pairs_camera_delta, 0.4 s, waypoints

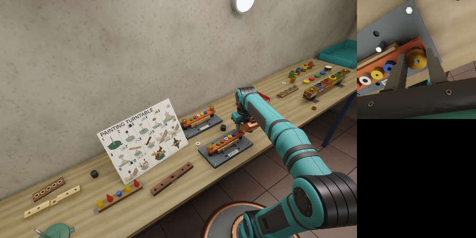R 353 56 1050, 11 76 64, 96 -25 14, 30. Base. Camera 840, -11 -76 -64

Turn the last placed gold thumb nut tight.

position x=+1 y=+0 z=+0 rotation rx=-1.5 ry=-10.5 rz=-8.7 grip=+15 | base forward=+0 left=+0 turn_left=+0.0
